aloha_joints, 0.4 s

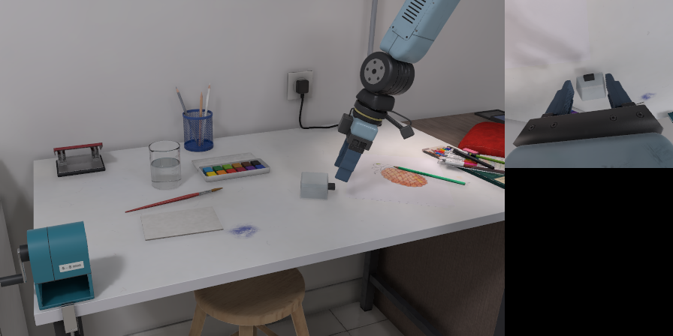R joints 3 32 25 128 4 8 -48, 663 213 64, 16 29 -94, -87 49 0, 60. Camera -222 778 495, 86 -34 -38, -37 -93 0
[0.052, 0.563, 0.429, 2.237, 0.064, 0.141, -0.834, 0.64]

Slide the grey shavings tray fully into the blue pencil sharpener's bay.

[0.018, 0.627, 0.401, 2.220, 0.050, 0.094, -0.834, 0.40]
